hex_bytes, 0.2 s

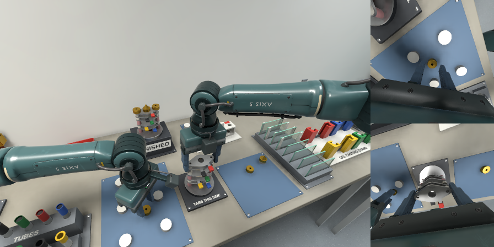R 45 395 337, -1 100 -1, 93 1 36, 82. L -110 467 249, 1 100 0, -41 1 -91, 36. Base. Head 0 37. Camera 505, 0 60 80, 100 0 0

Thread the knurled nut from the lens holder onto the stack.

7ED7F080380080080053A800800800800800800AC9800800800800800
